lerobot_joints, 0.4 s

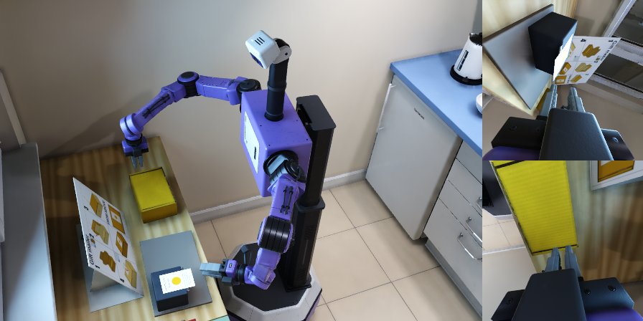R joints 76 46 99 90 -65 -108 -19, 548 -228 164, 0 0 -100, 99 11 0, 13. L joints 126 59 -25 125 -110 85 55, 372 320 122, 85 -48 -22, 26 1 97, 24. Torso joints 760. Base. Camera 540 1340 1629, -20 -70 -69, -97 24 3
{"right_j1.pos": 75.7, "right_j2.pos": 46.4, "right_j3.pos": 99.1, "right_j4.pos": 90.5, "right_j5.pos": -65.4, "right_j6.pos": -107.7, "right_j7.pos": -18.8, "right_grip.pos": 14, "left_j1.pos": 125.7, "left_j2.pos": 59.4, "left_j3.pos": -25.0, "left_j4.pos": 125.2, "left_j5.pos": -110.1, "left_j6.pos": 84.6, "left_j7.pos": 55.0, "left_grip.pos": 26, "t1.pos": 759.7, "forward.pos": 0.0, "left.pos": 0.0, "turn_left.pos": 0.0}

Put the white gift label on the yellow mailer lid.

{"right_j1.pos": 75.7, "right_j2.pos": 46.5, "right_j3.pos": 99.2, "right_j4.pos": 90.4, "right_j5.pos": -65.3, "right_j6.pos": -107.7, "right_j7.pos": -18.9, "right_grip.pos": 14, "left_j1.pos": 114.5, "left_j2.pos": 64.1, "left_j3.pos": -10.7, "left_j4.pos": 117.1, "left_j5.pos": -108.2, "left_j6.pos": 77.9, "left_j7.pos": 58.6, "left_grip.pos": 26, "t1.pos": 759.0, "forward.pos": 0.0, "left.pos": 0.0, "turn_left.pos": 0.0}
